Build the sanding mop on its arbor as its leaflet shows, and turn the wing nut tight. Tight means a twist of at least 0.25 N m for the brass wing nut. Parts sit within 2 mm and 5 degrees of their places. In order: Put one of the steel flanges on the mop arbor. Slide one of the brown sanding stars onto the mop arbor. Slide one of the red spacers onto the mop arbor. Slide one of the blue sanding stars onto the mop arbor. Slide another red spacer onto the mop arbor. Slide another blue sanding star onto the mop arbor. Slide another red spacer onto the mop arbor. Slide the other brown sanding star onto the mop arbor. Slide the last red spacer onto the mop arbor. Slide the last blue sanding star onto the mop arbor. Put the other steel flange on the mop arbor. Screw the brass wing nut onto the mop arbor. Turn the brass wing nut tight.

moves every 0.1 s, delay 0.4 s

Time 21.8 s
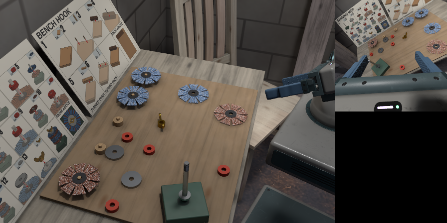C540 R559619409421551533554533578110e626540460

hold
B495500500
B482500500
B466500500
B453500500
B448500501
B450500501
B460500500
B475500500
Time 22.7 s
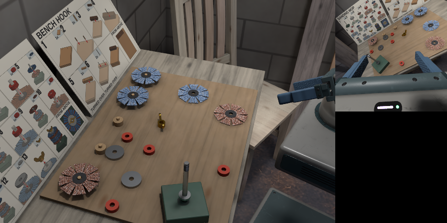C540 R567619403421552533554533578110e631540456

hold
hold
hold
hold
hold
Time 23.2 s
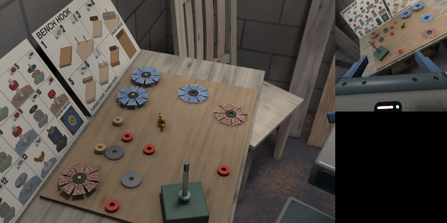C540 R584619391421551533553533578110e650540443

hold
R493501501500499499500
R485501502500497498500
R473502504500494497500
R463504506501491496500
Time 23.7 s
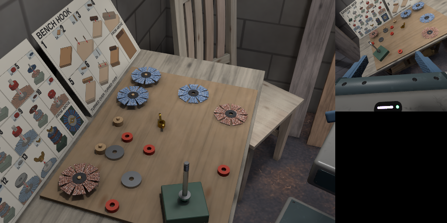C540 R583619392421551533553533578110e650540444

R454505506501489495500
R448505506501488495460
R446505507501488495460
R446505507501487495460
R446505507501487495500
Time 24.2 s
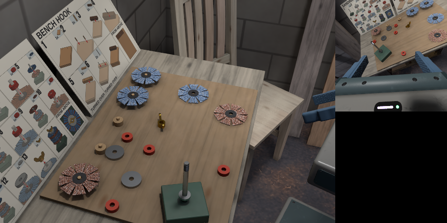C540 R570621393421555526547529583110e650540445

R446505508502488495500
R446505508502488494500
R447505507502488494500
R449504507502488496500
R452503507503489496500
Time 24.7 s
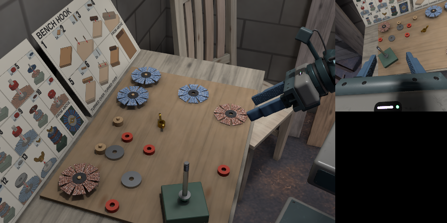C540 R542624397423563510530523592068e646540440

R455503507503490497500
R456504507502490497500
R456506507503490496500
R453511507504489496500
R452519506504488495500
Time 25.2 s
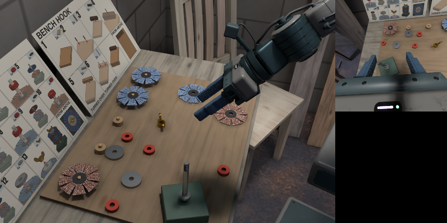C540 R515626400429570498513516598068e632542428

R454528507504487495500
R460536507504487495500e446529527
R469544505505487496500e450532530
R476549503505488496500e455533529
R484553501504489497500e461533524
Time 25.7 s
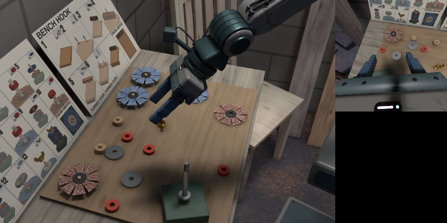C540 R491633404437577489494510599068e608549430

R491553501504491497500e467532521
R497550500503493498500e474529516
R500543500502494499500e480524512
R501532499502495499500e486518509
R501519500
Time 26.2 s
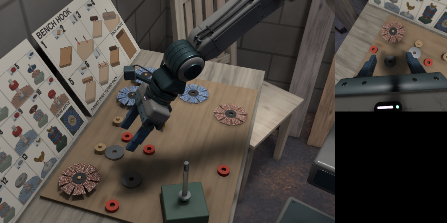C540 R477658406446582483474503596068e583566444

R501508500
hold
R500500500
hold
R500501499
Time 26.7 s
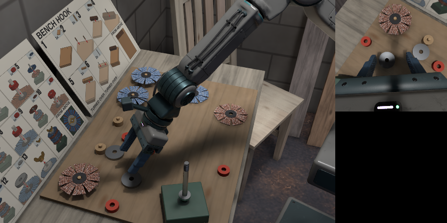C540 R476675406449584482466500594068e573577450

R501504497
R501508494500499499500
R502514492
R502518492
R501519494
R501519497
R500516500
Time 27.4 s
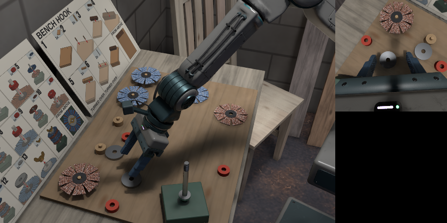C540 R477677404450584481466500594068e572578449

R500511500
R500505500
hold
hold
R500500500501500500460
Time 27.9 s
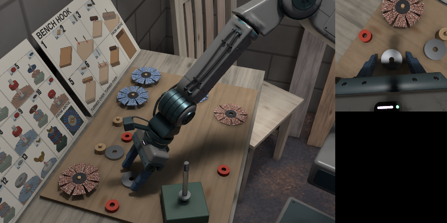C540 R477687402450585481465500594068e569582445

R500500500501500500460
R500500500500500500460
R501500500500500500490
R501500500500500500490
R500500500500500500490
